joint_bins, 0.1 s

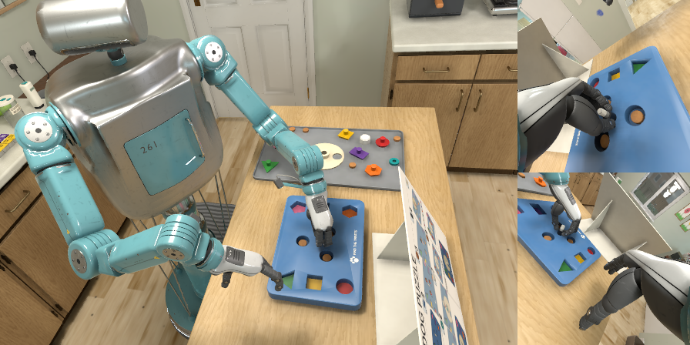R joints 47 13 -31 90 41 -84 -8, 542 -74 162, 0 0 -100, 70 71 0, 96, tips 15 -12 123, 21 106 124, 4 106 125. L joints 26 20 -21 96 29 -72 -1, 518 175 51, 0 -2 -100, -91 42 -1, 14, tips 15 -31 124, 24 -61 126, 7 -60 125. Torso joints 402. Base. Camera 931 -263 883, -60 41 -68, 66 74 -14

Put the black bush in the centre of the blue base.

128 128 128 128 128 128 128 255 128 128 128 128 128 128 128 128 128 128 128 128 128 128 128 128 51 128 129 128 128 128 128 128 128 128 128 128 128 128
